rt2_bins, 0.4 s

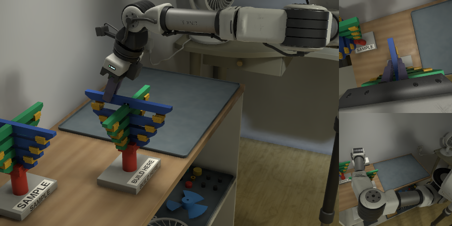R 798 133 221, 35 -14 -93, -39 -92 -1, 13. Base. Camera 647 1374 814, 0 -89 -46, -100 -1 1

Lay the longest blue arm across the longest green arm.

0 128 128 125 128 128 128 255 128 128 128
